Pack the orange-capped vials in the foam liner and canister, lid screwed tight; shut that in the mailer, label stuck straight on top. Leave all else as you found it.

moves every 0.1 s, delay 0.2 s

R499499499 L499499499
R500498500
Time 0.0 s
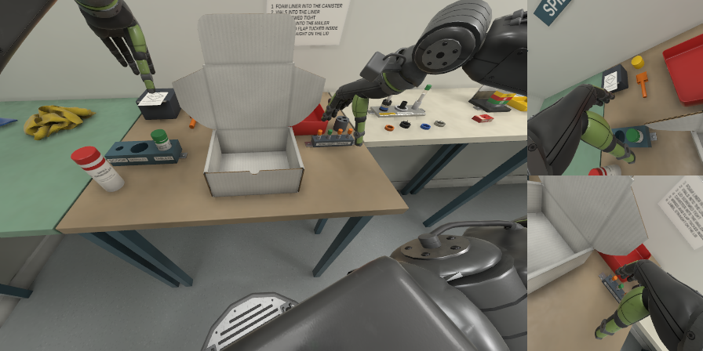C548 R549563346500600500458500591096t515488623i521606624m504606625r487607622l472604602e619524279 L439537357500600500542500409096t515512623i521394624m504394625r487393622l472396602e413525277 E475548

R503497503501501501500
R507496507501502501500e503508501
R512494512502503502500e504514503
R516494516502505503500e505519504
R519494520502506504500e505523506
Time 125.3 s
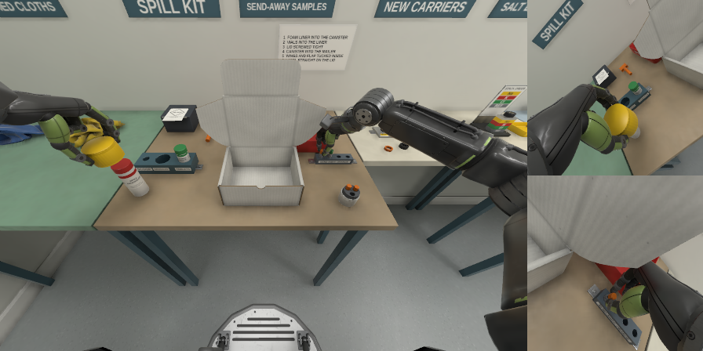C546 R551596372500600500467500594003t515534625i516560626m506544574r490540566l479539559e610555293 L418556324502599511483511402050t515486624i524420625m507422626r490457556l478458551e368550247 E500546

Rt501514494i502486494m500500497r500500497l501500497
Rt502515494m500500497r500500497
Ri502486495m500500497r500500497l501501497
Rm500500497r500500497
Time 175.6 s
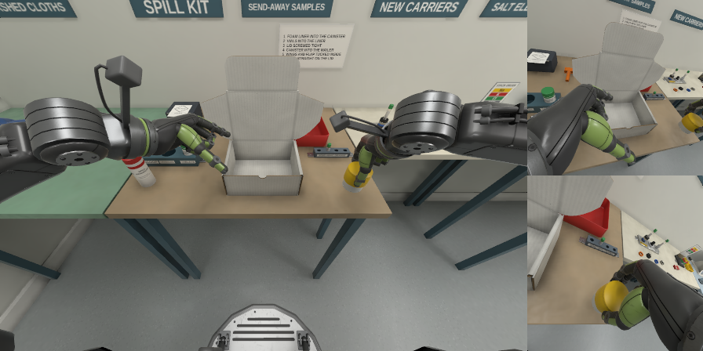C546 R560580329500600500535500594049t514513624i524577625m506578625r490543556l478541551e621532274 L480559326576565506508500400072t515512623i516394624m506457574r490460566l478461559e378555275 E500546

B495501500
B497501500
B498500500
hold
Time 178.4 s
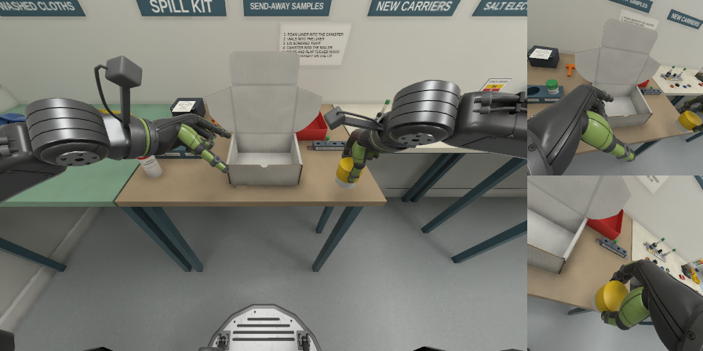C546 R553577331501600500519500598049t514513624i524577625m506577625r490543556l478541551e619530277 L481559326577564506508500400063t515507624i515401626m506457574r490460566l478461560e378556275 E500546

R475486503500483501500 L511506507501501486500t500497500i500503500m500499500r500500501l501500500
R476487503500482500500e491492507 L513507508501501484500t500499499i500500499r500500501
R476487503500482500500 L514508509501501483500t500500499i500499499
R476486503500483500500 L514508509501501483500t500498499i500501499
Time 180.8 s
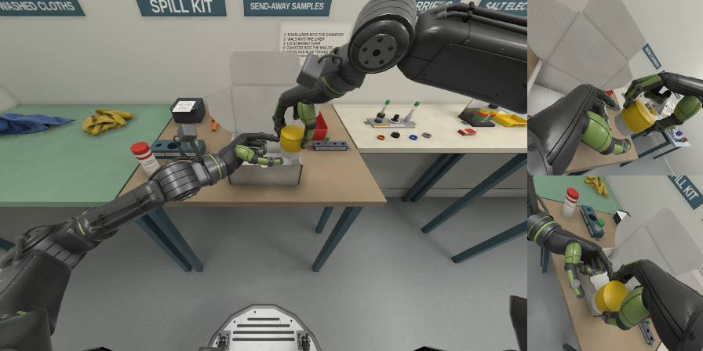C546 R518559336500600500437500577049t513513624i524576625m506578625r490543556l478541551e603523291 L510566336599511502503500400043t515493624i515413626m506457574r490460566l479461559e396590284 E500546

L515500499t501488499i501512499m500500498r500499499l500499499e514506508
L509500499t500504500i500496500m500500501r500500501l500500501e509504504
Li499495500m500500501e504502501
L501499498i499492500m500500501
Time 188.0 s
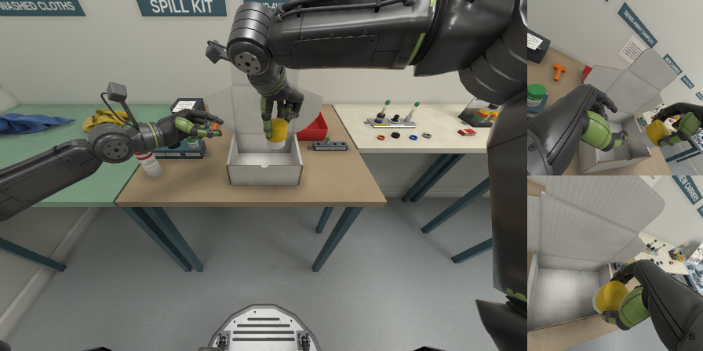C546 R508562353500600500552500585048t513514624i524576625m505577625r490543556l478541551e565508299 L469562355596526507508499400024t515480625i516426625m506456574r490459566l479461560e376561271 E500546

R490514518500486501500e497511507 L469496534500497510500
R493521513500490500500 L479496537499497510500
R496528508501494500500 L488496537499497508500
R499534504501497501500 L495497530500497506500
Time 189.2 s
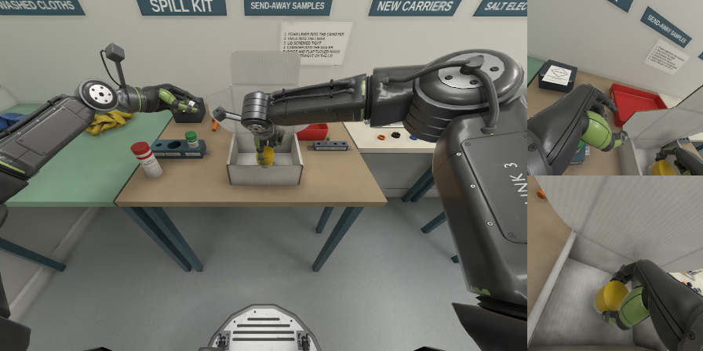C546 R502594364500600500528501596048t513514624i524576625m505577625r490543556l478541551e563525308 L451560382588547513514500401024t515480625i515426625m506457574r490459566l478461560e384559283 E500546

Rt501500500i500499500m500499500
Rt500498500i500502500m500502500
Rt500497499i500505500m500504500
Rt501491499i500511500m500510500r500499502l500499501
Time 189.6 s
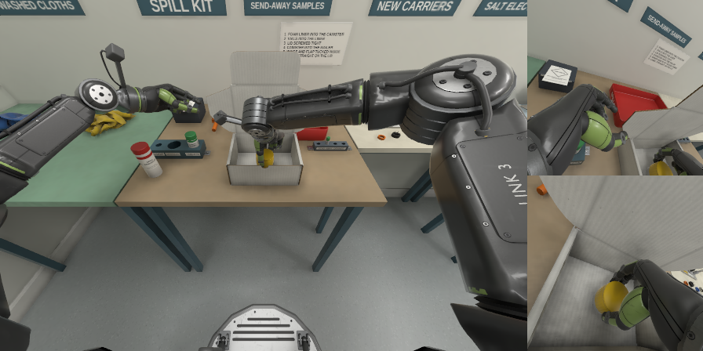C546 R502596364500600499528501596051t513511625i524577625m505578625r490543556l478541551e563526309 L451560382587547513514500401024t515480625i515426625m506457574r490459566l478461560e384559283 E500546

Rt501487499i500516500m501516500r500500504l501497503
Rt501493500i500508500m501509500r500500504l501498505
Rt501500501i500501500m501501500r500499503
Rt501504501r500497504l500500502
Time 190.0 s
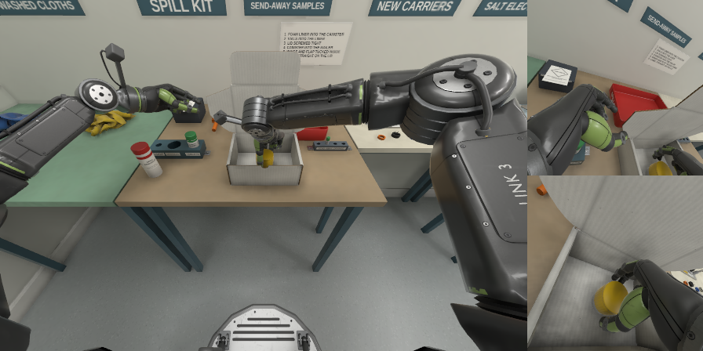C546 R502596364500600500528501596076t514501624i524591626m506591625r490542559l478539553e563526309 L451560382588547513514500401024t515480625i515426625m506457574r490459566l478461560e384559283 E500546

Rr500498504l500500502
Rr500499503
Rt500501500r500500502l501500502
Rr500500502
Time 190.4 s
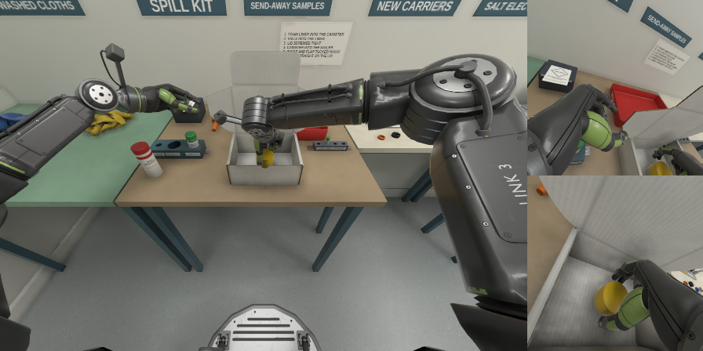C546 R502596364500600500528501596071t515503625i524589626m506590625r490540564l478539557e563526309 L451560382588547513514500401024t515480625i515426625m506457574r490459566l478461560e384559283 E500546

Rl500500502
hold
R502499499l500500501 L502498498
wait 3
R501495499
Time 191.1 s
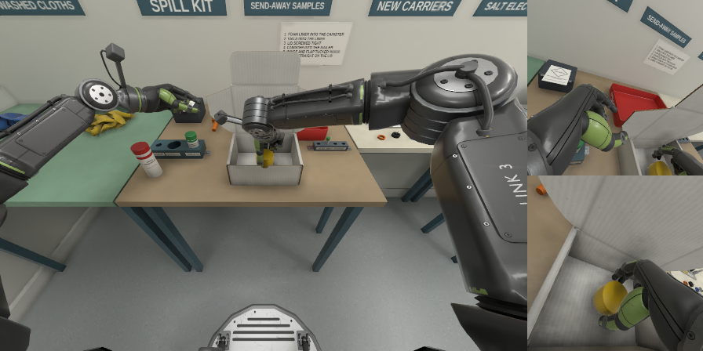C546 R502596364500600500528501596071t515504625i524589626m506590625r490540566l478539559e563526309 L451560382588547513514500401024t515480625i515426625m506457574r490459566l478461560e384559283 E500546

R501490499
R501483499
R501477499
R501472499e499486494
R501468498e498483493
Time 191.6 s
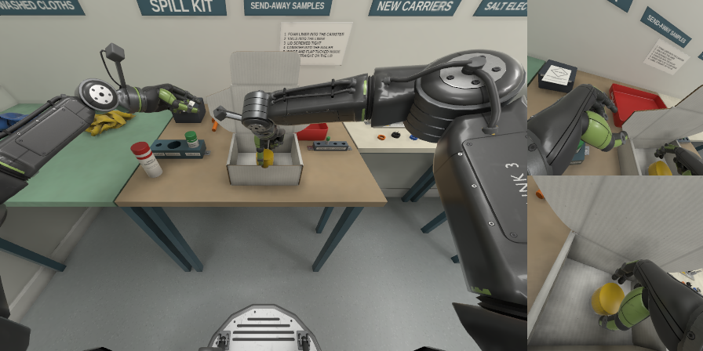C546 R502592364500600500528500596071t515504625i524589626m506589625r490540566l478539559e564525308 L451560382588547513514500401024t515480625i515426625m506457574r490459566l478461560e384559283 E500546

R500466497501499499500
R501464496502499500500
R501461492503498500500
R500457489505496499500
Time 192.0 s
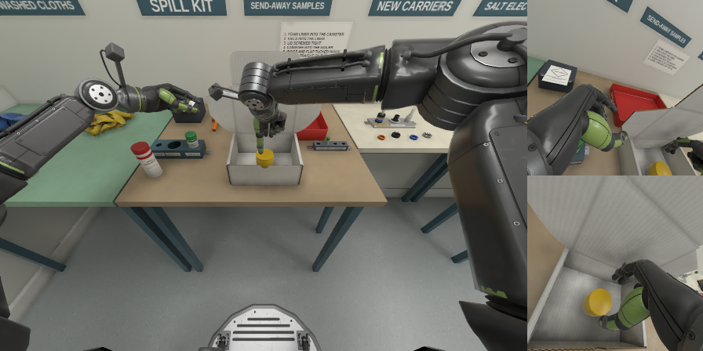C546 R502581364500600500528500596071t515504625i524589626m506589625r490540566l478539559e564518305 L451560382588547513514500401024t515480625i515426625m506457574r490459566l478461560e384559283 E500546

R500453488507495499500e505477485
R499450489509494499500e505476483
R499448492509494498500e503479484
R499447497508495499500e501482486
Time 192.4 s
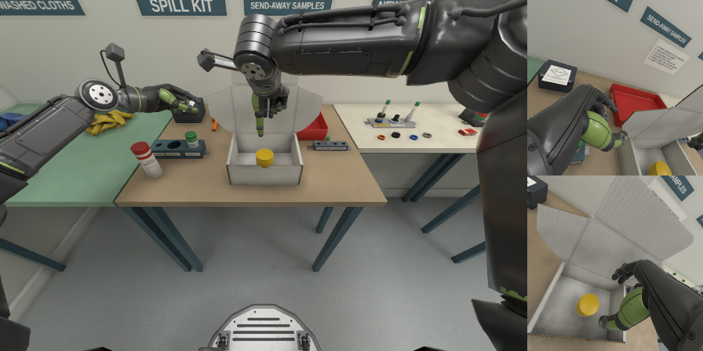C546 R502560360501600508522492597071t515504625i524589626m506589625r490540566l478539559e566509300 L451560382588547513514500401024t515480625i515426625m506457574r490459566l478461560e384559283 E500546

R500448504508495499500e499486489
R500451511508494499500e497490492
R500457520509494499500e494495496
R501464527510494498500e493499500
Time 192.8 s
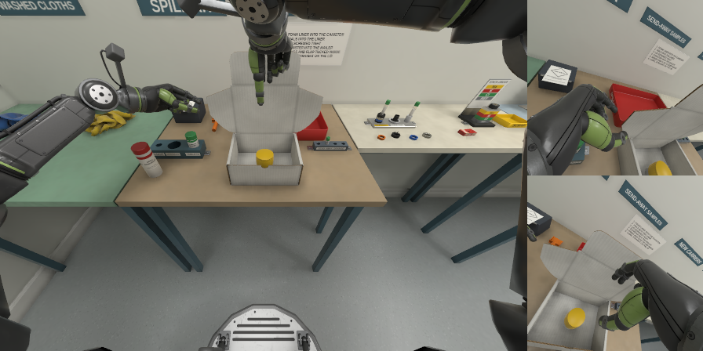C546 R501538360502598521514479597071t515504625i524589626m506589625r490540566l478539559e567501294 L451560382588547513514500401024t515480625i515426625m506457574r490459566l478461560e384559283 E500546

R503476530509494498500e494504504
R504486529507495499500e495507507
R504494523505497500500e497507507
R503498515504498500500e498505505
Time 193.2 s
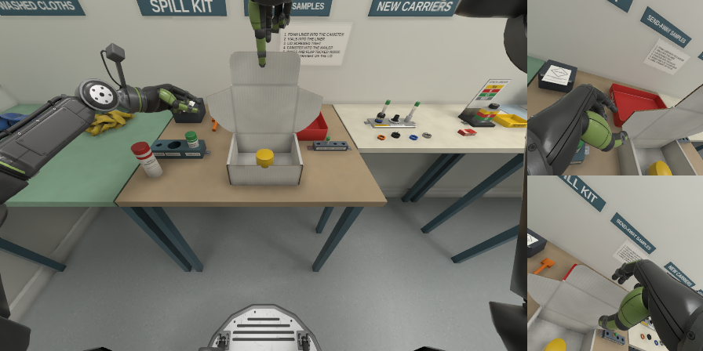C546 R501522372502594534504466594071t515504625i524589626m506589625r490540566l478539559e565500293 L451560382588547513515500401024t515480625i515426625m506457574r490459566l478461560e384559283 E500546

R502500507
hold
hold
hold
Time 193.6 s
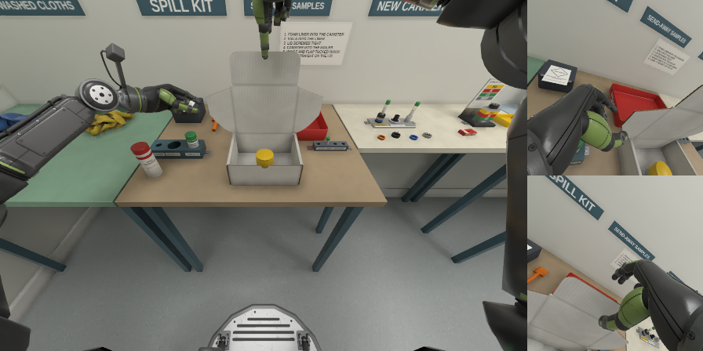C546 R502521380501592539500461592071t515504625i524589626m506589625r490540566l478539559e564502295 L451561382587547513514500401024t515480625i515426625m506457574r490459566l478461560e384559283 E500546

hold
Rt500498500i499502500m500494499
Rt500493500i496508500m499478491
Rt500488499i493513499m499459469
Rt500487498i493513498m500463456
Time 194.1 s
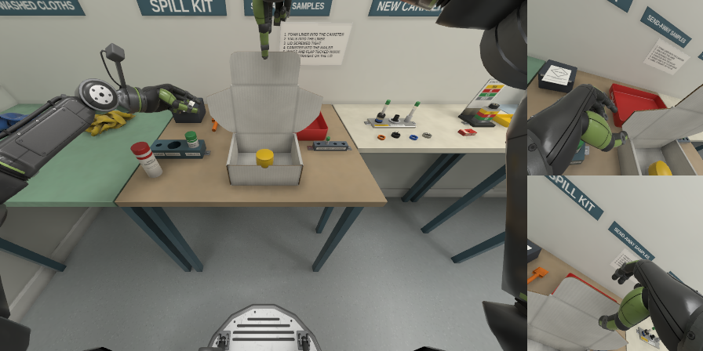C546 R502521380501592539500461592070t515504625i524590626m506588625r490540566l478539559e564502295 L451560382588547513514500401024t515480625i515426625m506457574r490459566l478461560e384559283 E500546

Rt500490498m501480462
Rt500495499m501495480
hold
Rm500500498
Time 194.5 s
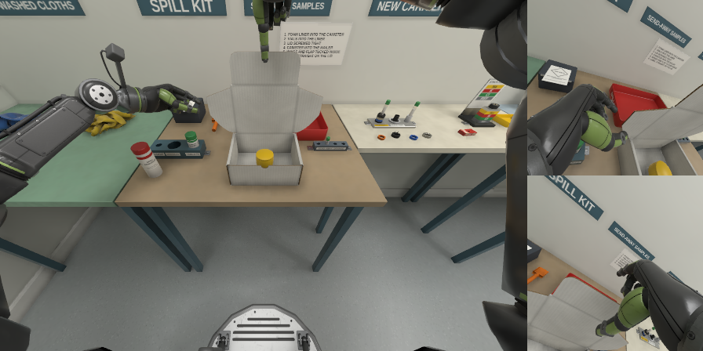C546 R502521380501592539500461592069t515491623i516604624m505545587r490540566l478539559e564502295 L451560382588547513514500401024t515480625i515426625m506457574r490459566l478461560e384559283 E500546

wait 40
R501500499t500508502i500496502
R501502501t500518502i499489502
R501505503i499489501
R501508504t500511500i500491500
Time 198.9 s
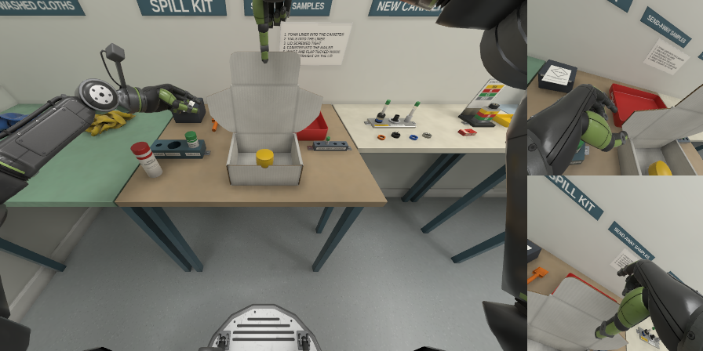C546 R502521380501592539501461592070t515489623i516605624m506544575r490540566l478539559e564502295 L451560382588547513514500401024t515480625i515426625m506457574r490459566l478461560e384559283 E500546

R501511505t500510500i500495499
R502512505t500511499i500492499
R502513505t500511500i500490500
R501513505t500510500i500489500
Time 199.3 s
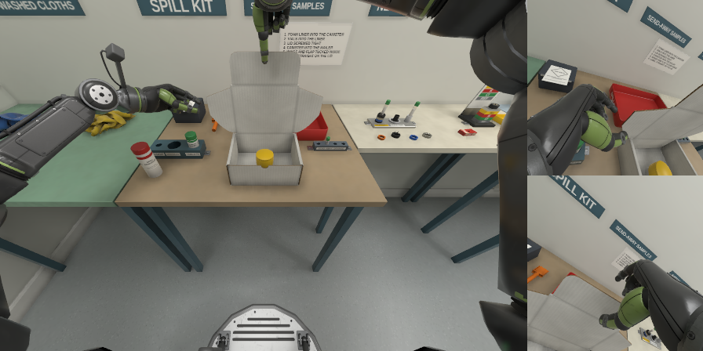C546 R502524382501592539500461592046t515506625i515591626m506544575r490540566l478539559e564504297 L451560382588547513514500401024t515480625i515426625m506457574r490459566l478461560e384559283 E500546

R501510503t500509500i500488500
R501505501t500508500i500488500
Rt500509500i500487500
Rt500500499i500495500
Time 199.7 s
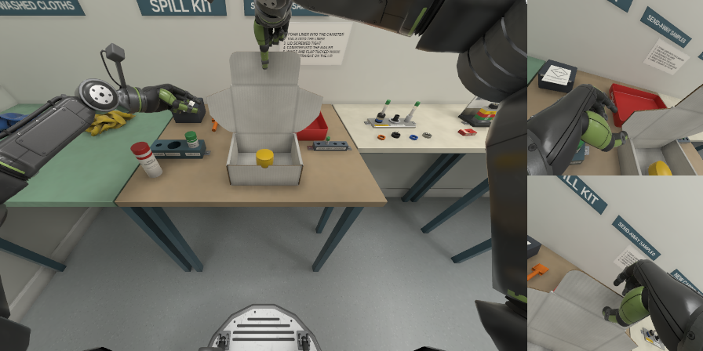C546 R502531385501592539500461592025t515521625i515578626m506544575r490540566l478539559e564507298 L451560382588547513514500401024t515480625i515426625m506457574r490459566l478461560e384559283 E500546

R501499499t501505498i501493498m500500499r500500499l501500499
Rt500503500i500494500m501500500r501500500l501500500
Rt500502501i500496500m501500500r501500500
Rt500501501i500497501m500500501r500500501l500500501
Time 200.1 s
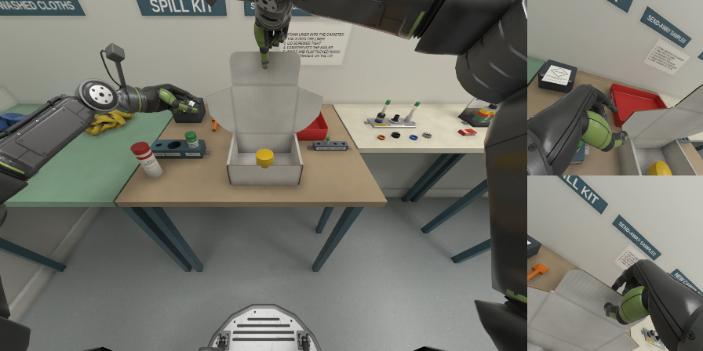C546 R502531385501592539501461592014t515527624i515567625m506544574r490540566l479539559e564507299 L451560382588547513514500401024t515480625i515426625m506457574r490459566l478461560e384559283 E500546

Rt500503500i501495500m499500500r499500500
Rt500505500i501495500
Ri500494500
Rt499504500i500494500
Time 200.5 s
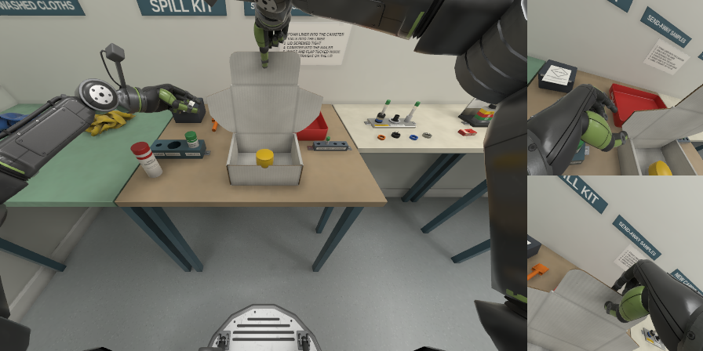C546 R502531385501592539501461592008t515530624i516561626m506543574r490540566l479539560e564507299 L451560382588547513514500401024t515480625i515426625m506457574r490459566l478461560e384559283 E500546

Rt499505500i500494500
Rt500505500i501495499
Rt500502500
Rt501509497i502490496m500500499r500500499l500500499
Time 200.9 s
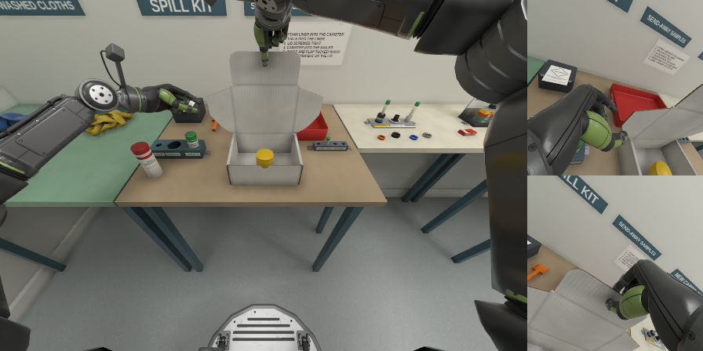C546 R502531385501592539501461592000t515535625i516554626m506543574r490540566l479539560e564507299 L451560382588547513514500401024t515480625i515426625m506457574r490459566l478461560e384559283 E500546

Rt502517493i503483493m500500497r500500497l501500497
Rt503522491i504480491
Rm500500497r500500497l501501497
Rm500500497r500500497l501500497
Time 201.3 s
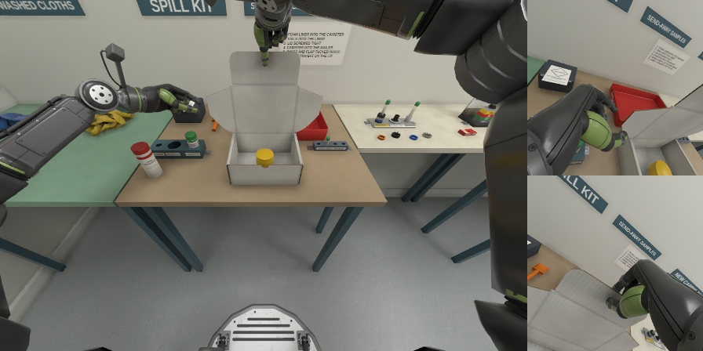C546 R502531385501592539501461592000t515537624i517551625m506544572r490540564l479539558e564507299 L451560382588547513514500401024t515480625i515426625m506457574r490459566l478461560e384559283 E500546

R501498497502500501500m500500497r500500497l500500498
R501499493504501501500m500500497r500500497l500500498
R502500489506502500500
R502501484510503500500m501500497r500501497l500501498e507491492
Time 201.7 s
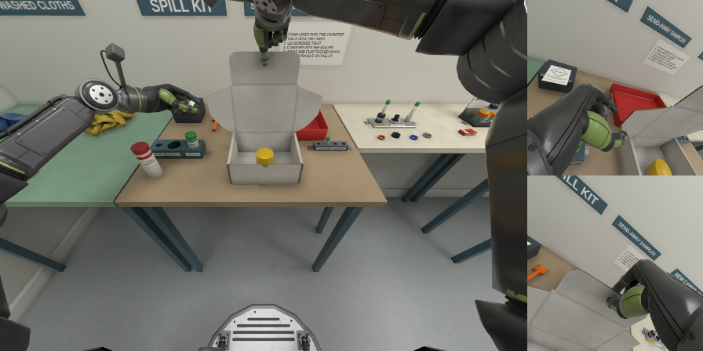C546 R502531384500592540501460592000t515538624i517550625m506544569r490540561l479539555e564507299 L451560382588547513514500401024t515480625i515426625m506457574r490459566l478461560e384559283 E500546

R501504480514504499500e505489491
R500507480516505499500m500500497r500501498l500501498e501492494
R500510483516506499500
R500514487516506498500
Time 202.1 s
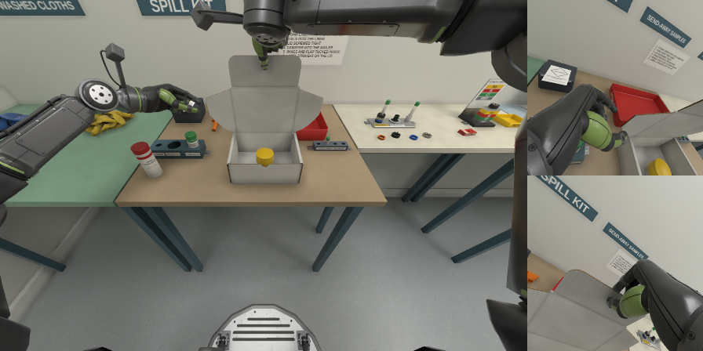C546 R502532379503585553505447585000t515538624i517550625m507544566r490541558l479540553e568503295 L451560382588547513514500401024t515480625i515426625m506457574r490459566l478461560e384559283 E500546

R500518490516505498500t502512496i502488495m500501499
R500523492516505497500t500501500i500497499m500500501
R500526495515505497500t500496501i500500499l500500501e482516514
R499526496513505497500t500493501i500501499e483521516
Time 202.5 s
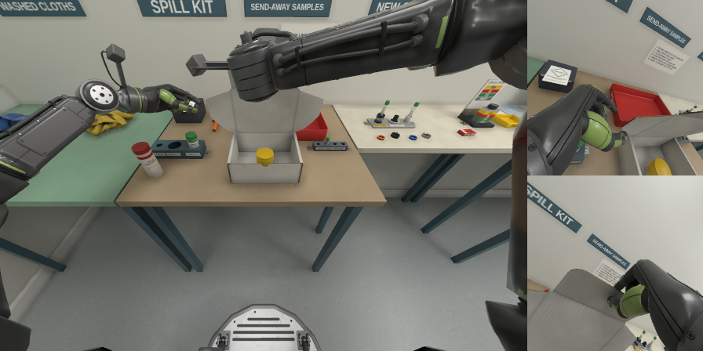C546 R502536373510566574510425565000t514541623i516553626m506544564r490541557l478541551e565503296 L451560383588547513514500401024t515480625i515426625m506457574r490459566l478461560e384559284 E500546

R499526495510504498500t501490501i499507499m500500502r500500502l500500501
R498527495506503498500t500487500i499513498m500498505l501498503
R499525497503502498500t501490500i500510497m500499505r500500504
R500524499501501499500i500506497m500500505r500499504l501499505
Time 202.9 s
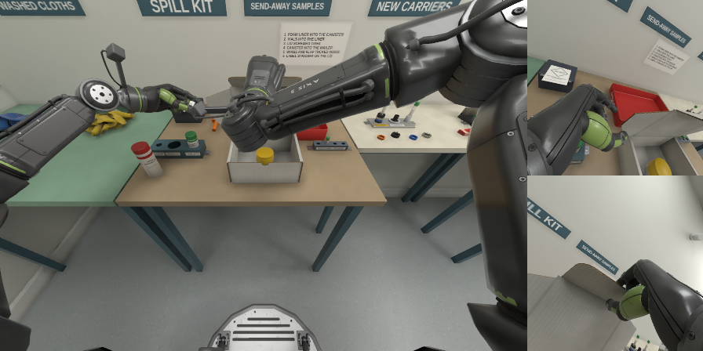C546 R501544371517550585511414549008t515532624i515565626m506544565r490541558l478541553e559509301 L451560382587547513514500401024t515480625i515426625m506457574r490459566l478461560e385559284 E500546

R500522501m500499507
R500520503i500496499m500500508r500500502
R501517505i501492500m500501507r500500502l500500502
R501514505i501491501m500502503r500500502e499516508
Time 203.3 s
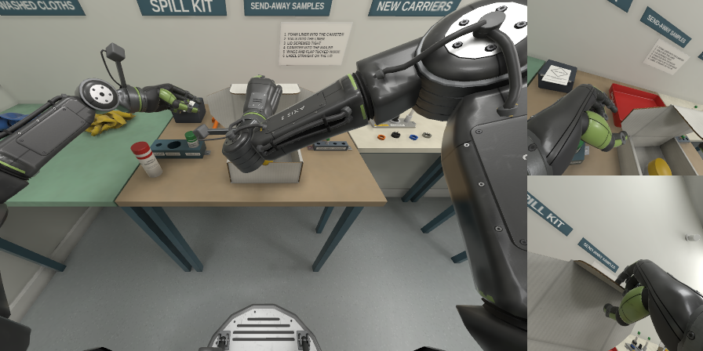C546 R501552370518548586511412547021t515525624i514578624m506543571r490540562l479539557e555514304 L451560382587547513514500401024t515480625i515426625m506457574r490459566l478461560e384559283 E500546

R501509503i502490501m500501498r500500502e501514507
Ri502489500m500500498r500500502
Ri502489499m500500498
R501502500i501489499
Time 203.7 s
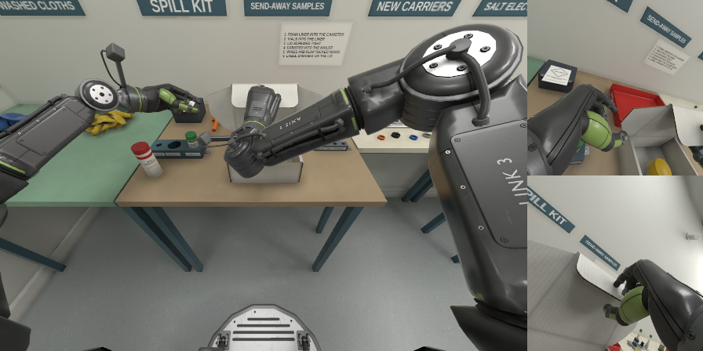C546 R501557372518548586511412546021t515524624i515575625m507544576r490540565l479539559e555520307 L451560382587547513514500401024t515480625i515426625m506457574r490459566l478461560e384559283 E500546

Ri501489499
hold
Ri501491499
hold
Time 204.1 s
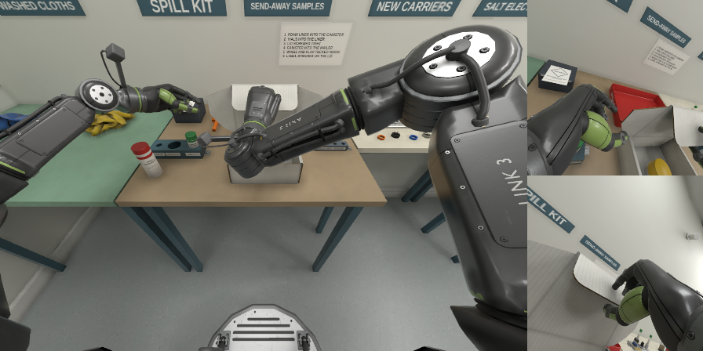C546 R501557372518548586511412546018t515524624i515569626m507544575r490540566l479539559e555520307 L451560382588547513514500401024t515480625i515426625m506457574r490459566l478461560e384559283 E500546

R501500500
R501496498i501495499
R502489496
R502482493498500500500i501497499
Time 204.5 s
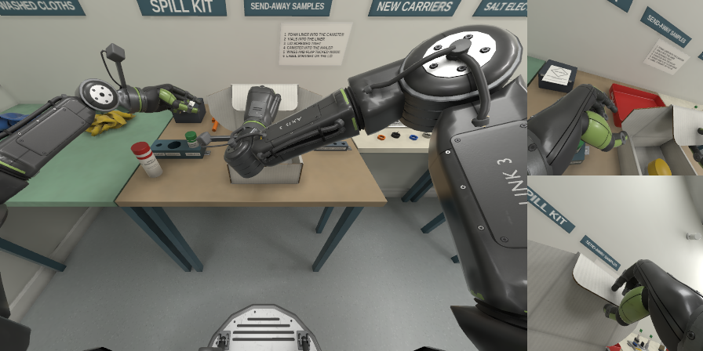C546 R501557372518548586511412547016t515524624i515566625m507544575r490540566l479539559e555520307 L451560382588547513514500401024t515480625i515426625m506457574r490459566l478461560e384559283 E500546

R502476489497500500500i500499499
R502472484495499501500i500501500e510481489
R502473480494498502500t500498500i499504500e512480488
R504477477494497503500i499505500e515483488
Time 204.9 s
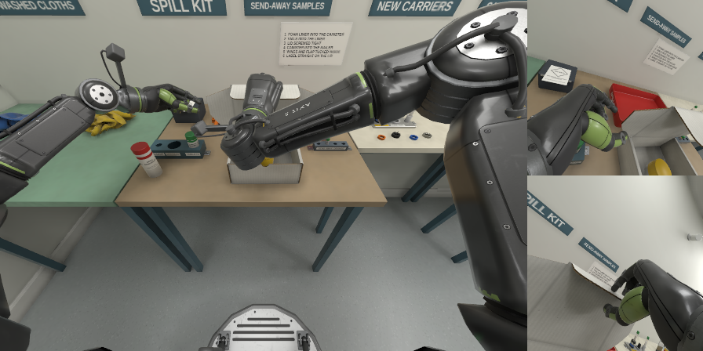C546 R501550369518550585511413549015t515524624i516564625m507544575r490540566l479539559e558515304 L451560382588547513514500401024t515480625i515426625m506457574r490459566l478461560e384559283 E500546

R508484477494497505500i499505500
R513493479493496507500i500504501
R519501485492495510500
R525507491491493513500
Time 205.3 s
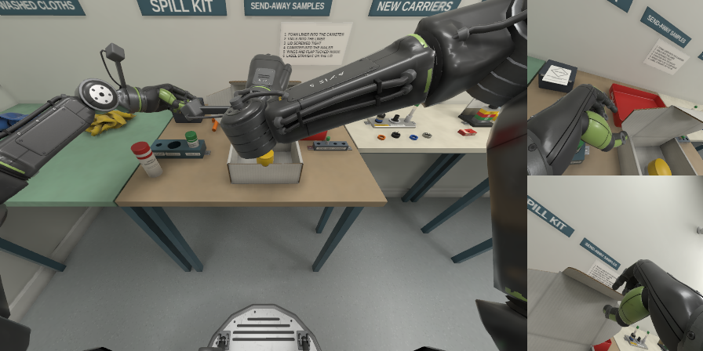C546 R503541358510559580513420558019t515523624i515570625m507544575r490540566l479539559e566508299 L451560382588547513514500401024t515480625i515426625m506457574r490459566l478461560e384559283 E500546

R529510496491493514500e550515492
R532511500491493515500e553517487
R534510503491493515500e554522483
R536509505491493515500e554527479
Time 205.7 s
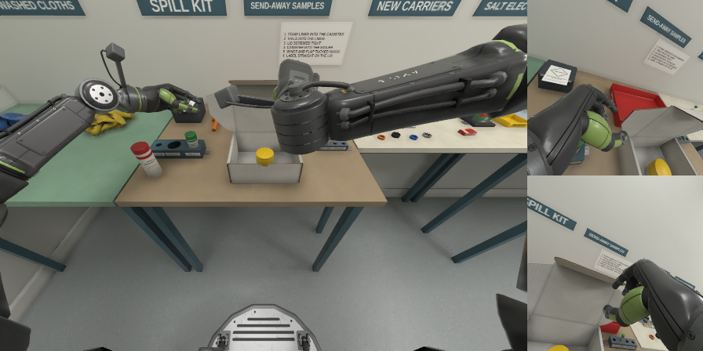C546 R513545354490570571522432570020t515523624i515572626m507544575r490540566l479539559e584512296 L451560382587547513514500401024t515480625i515426625m506457574r490459566l478461560e384559283 E500546

R536509509491492515500e550528475
R537509512491492515500e544528472
R536509514491493515500e537526472
R534509515491493515500e529523474
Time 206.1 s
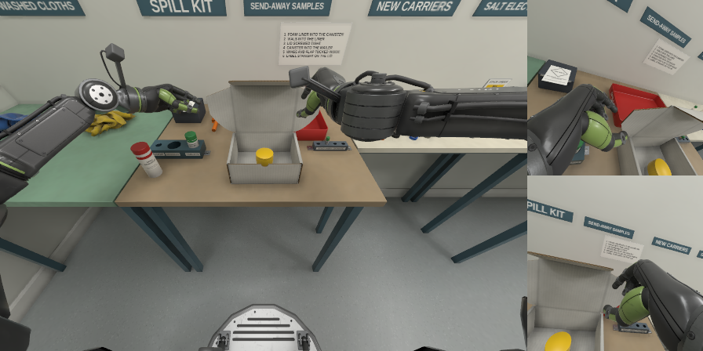C546 R525549357469573560526446580020t515523624i515572626m507544575r490540566l479539559e607523287 L451560382587547513514500401024t515480625i515426625m506457574r490459566l478461560e384559283 E500546

R532509517491493515500e522519478
R530508519491492515500
R527508521491492515500
R524509522492493515500
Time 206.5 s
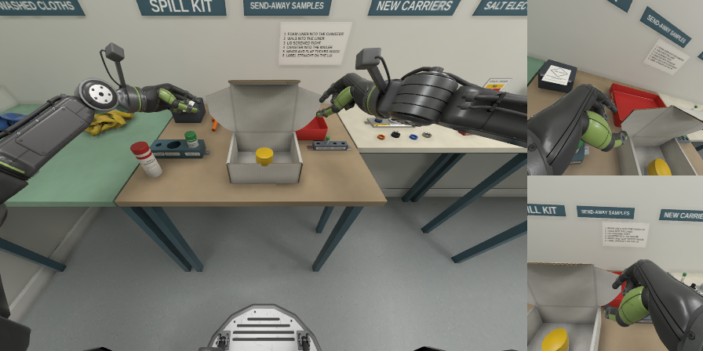C546 R541553364443570543527467590020t515523624i515572626m507544575r490540566l479539559e621533276 L451560382587547513514500401024t515480625i515426625m506457574r490459566l478461560e384559283 E500546

R519508523492493515500
R515509525491493515500e496517513
R510508523492494514500e494526518
R506509520493494512500e492527518
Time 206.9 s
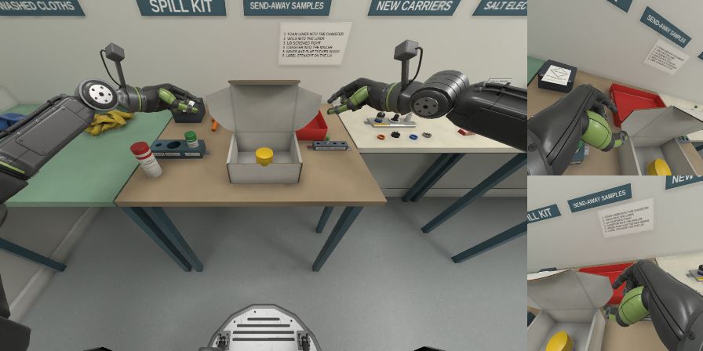C546 R550557374424560527522485596020t515523624i515572626m507544575r490540566l479539559e623537274 L451560382587547513515500401024t515480625i515426625m506457574r490459566l478461560e384559283 E500546

R502506514495495509500e491518516
R499504508497497507500
R499501504499498504500
hold
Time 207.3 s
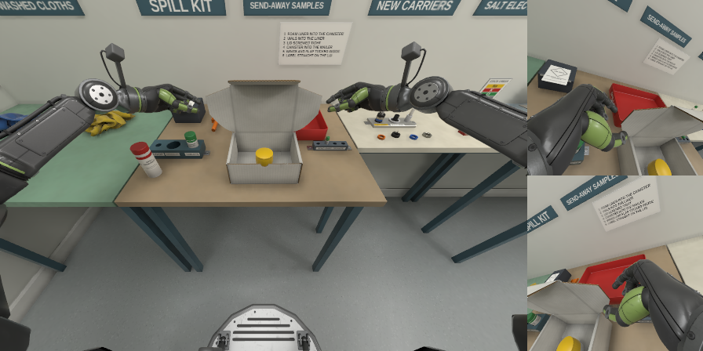C546 R552560382413548515516498599020t515523624i515572626m507544575r490540566l479539559e620547281 L451560382587547513514500401024t515480625i515426625m506457574r490459566l478461560e384559283 E500546

hold
hold
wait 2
R498499499
hold
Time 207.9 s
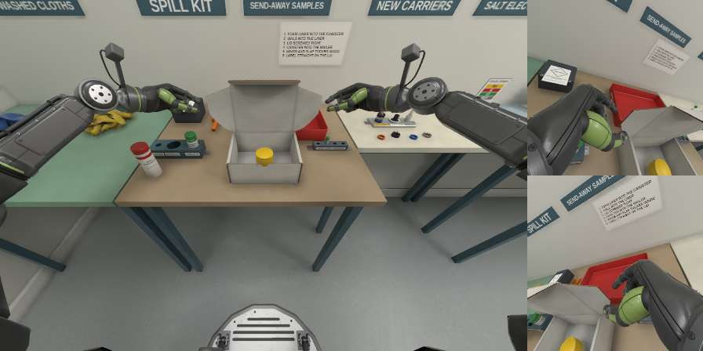C546 R552561383412546513515499599020t515523624i515572626m507544575r490540566l479539559e619549283 L451560382587547513514500401024t515480625i515426625m506457574r490459566l478461560e384559283 E500546

R499498499
hold
hold
R496501500499500500500t500504501i500494500 L504500501t500494500i500505500
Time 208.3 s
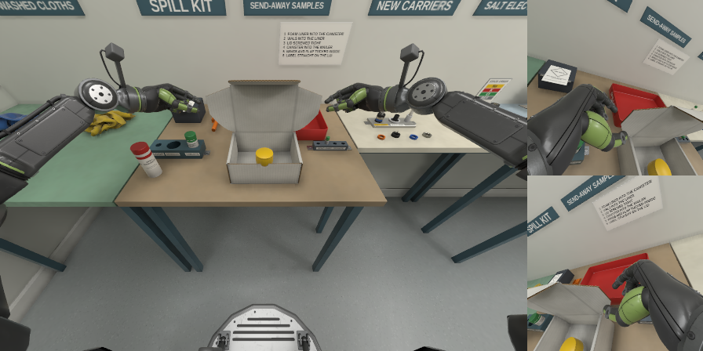C546 R551561383412546513515499599020t515523624i515572626m507544575r490540566l479539559e619549283 L451560382587547513514500401024t515480625i515426625m506457574r490459566l478461560e384559283 E500546

R492503501 L510502504i500511500
R486505503500499499500t500505500i500494500 L516506506t500494500i500507500
R483507504500499499500i500498500 L521508507t500495500i500505500e510499512
R482508503t500507498i500493498m500500499r500500499 L521508506t500496500i500503500
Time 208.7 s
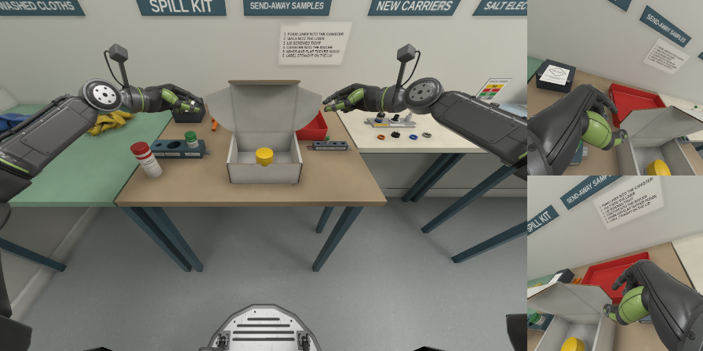C546 R549561384412546513514500599016t515525625i516567626m507544575r490540566l479539559e618549284 L453561383587547513514500401018t515476625i515431626m506457574r490459566l478461560e385559285 E500546

R484507502t500503500i500498500r499500500 L518507504t500499499
R489505500t500506499i501492498r500500499 L513506501t500492498i501509498m500500499r500500498l500500499
R493502499500500500500t501512497i502487496m500500497r500500497l500500498 L508503500t500496499i500504499m500499500r500500499
Rt499499500i499502500m500500501r500500501l500500501 L504500499t500490498i501509497m500500498r500500498l501500498
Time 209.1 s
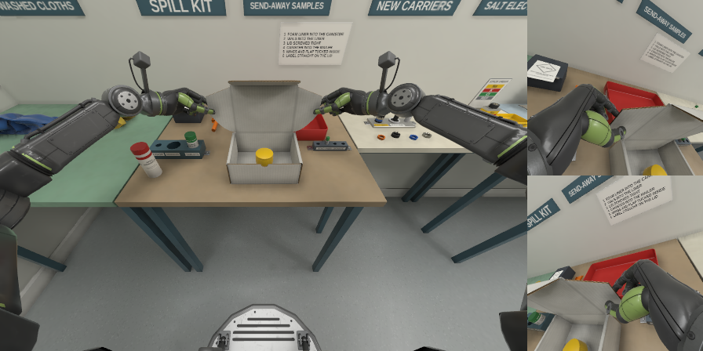C546 R542565385413547512514500599007t515531624i516562625m507544574r490540566l479539559e615549287 L462565386587547513514500401010t515472624i516436626m506457574r490459566l478461560e389560289 E500546

R499499499r500500501l500500501 Lt500502501i499495501m500500501r500500501l501500500
Rt499492502i498510503 L500499499
Rt500501501i500499501 Lt500500502i500499502l500500501
Rt500504500 Li500503501
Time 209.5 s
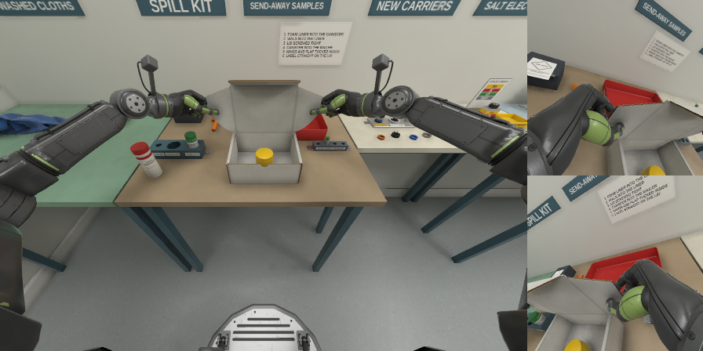C546 R540566386412547512514500599004t515533623i516560624m507544574r490540566l479539559e614549288 L464566386587547513515500401000t515464623i516443624m506457573r490460565l479461558e390560289 E500546

Rt500506500i501494500 Lt500495500i501505500
Rt500505500i501495500 Lt500494500i501506500
Ri500495500 Lt500494500i501506500
Rt500504500i500494500 Lt499495500i500506500
